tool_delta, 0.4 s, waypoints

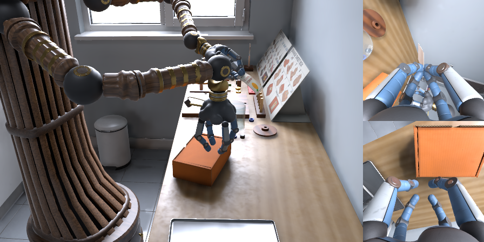R 106 633 1048, -1 100 0, 94 1 35, 44, tips 0 -32 179, 31 0 179, 0 32 179, -31 0 179. L 234 501 1411, 70 38 -61, 69 -60 42, 3, tips 0 11 179, 11 0 178, 0 -12 177, -10 0 179. Base. Camera 799, -1 45 89, 100 3 0

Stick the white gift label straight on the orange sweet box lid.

R500500500500500500499t500499500i501500500m500501500r500500500 L432374516501501500497t500491495i491504495m500509495r513501493 B500500500
